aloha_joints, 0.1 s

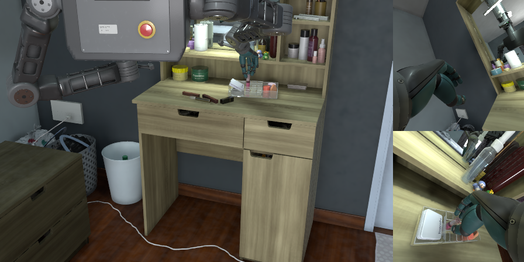R joints 68 41 -89 69 37 -60 76, 686 -363 846, 0 -9 -100, 86 -51 4, 26, tips 15 26 124, 23 67 125, 6 67 125, -10 40 66. L joints 5 31 -61 125 111 81 -88, 443 104 955, 80 7 -60, -56 -31 -77, 32, tips 15 -23 124, 24 -70 126, 7 -70 125, -10 -40 66. Torso joints 377. Base. Camera -1292 -291 1417, 92 7 -40, 8 -100 0
[0.080, 0.535, -1.057, 2.184, 1.942, 1.414, -1.531, 0.33, 0.015, -0.023, 0.124, 0.024, -0.070, 0.126, 0.007, -0.070, 0.125, -0.010, -0.040, 0.066, 1.188, 0.723, -1.549, 1.201, 0.653, -1.054, 1.324, 0.27, 0.015, 0.026, 0.124, 0.023, 0.067, 0.125, 0.006, 0.067, 0.125, -0.010, 0.040, 0.066, 0.377, 0.000, 0.000, 0.000]

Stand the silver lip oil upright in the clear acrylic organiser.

[0.079, 0.535, -1.057, 2.185, 1.942, 1.414, -1.531, 0.34, 0.014, -0.022, 0.124, 0.023, -0.071, 0.126, 0.007, -0.071, 0.126, -0.010, -0.041, 0.066, 1.217, 0.752, -1.530, 1.266, 0.669, -1.109, 1.309, 0.27, 0.015, 0.026, 0.124, 0.023, 0.067, 0.125, 0.006, 0.067, 0.125, -0.010, 0.040, 0.066, 0.377, 0.000, 0.000, 0.000]
